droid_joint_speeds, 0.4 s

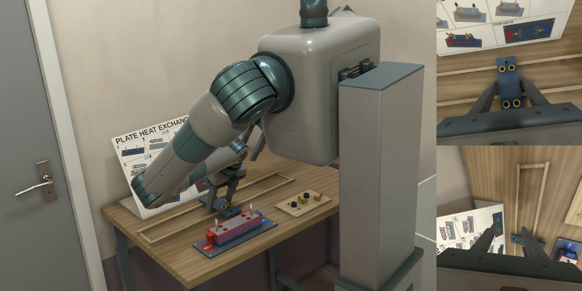R joints 93 58 -130 131 -146 50 -157, 520 -269 160, 43 17 -89, -87 32 -37, 68. L joints 48 7 -91 99 -159 86 82, 521 -99 29, 45 -8 -89, -18 -98 0, 71. Torso joints 896. Base. Camera -593 990 864, 66 -66 -37, -73 -68 -9

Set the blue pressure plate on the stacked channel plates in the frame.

[0.00, 0.00, 0.00, 0.00, 0.00, 0.00, 0.00, 0.47, 0.00, 0.01, 0.00, 0.00, 0.01, -0.01, -0.02, 0.66, 0.000, 0.000, 0.000, 0.000]
